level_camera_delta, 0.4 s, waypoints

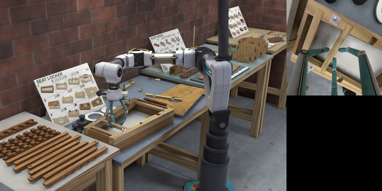R -138 883 1780, 2 100 -1, 60 0 80, 37, tips 0 -26 200, 20 13 199, -21 13 199. Base. Camera 971, 0 37 93, 100 -1 0

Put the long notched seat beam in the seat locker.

R500494500501500501502t500500499i503501500m499500501 B500500500
